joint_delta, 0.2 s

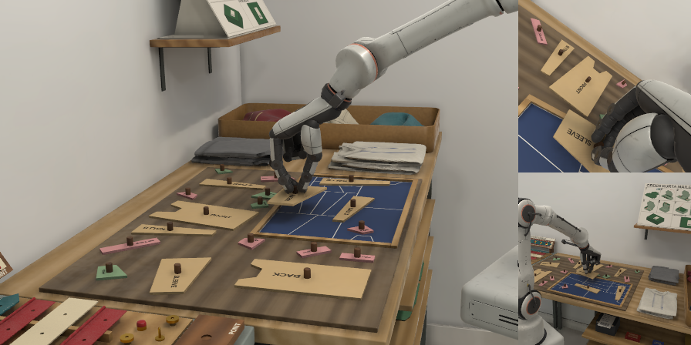R joints -16 -3 121 -6 29 -10, 568 174 76, 1 -1 -100, 95 31 1, 2, tips 21 54 176, 34 78 178, 9 76 178, -14 58 88, -30 57 79. Torso joints 347. Base. Camera -322 1276 503, 65 -71 -27, -75 -66 -3

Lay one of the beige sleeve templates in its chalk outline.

R429505505404494648498t500503499i500499499m500499499r500500500l500500500 B500500500
